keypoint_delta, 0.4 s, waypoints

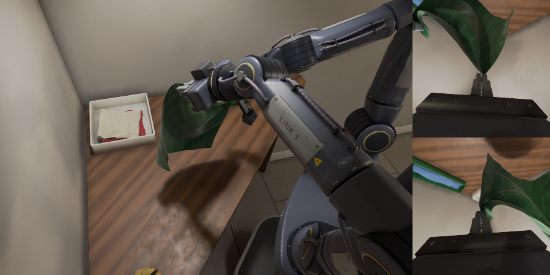R 87 560 639, -64 70 31, -48 -6 -88, 2. L -31 448 491, -59 61 52, -61 8 -79, 2. Base. Camera 889, 3 78 62, 100 -4 0

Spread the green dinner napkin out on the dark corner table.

R499505498503501503498500496 L504500498488488500495491505 B500500500
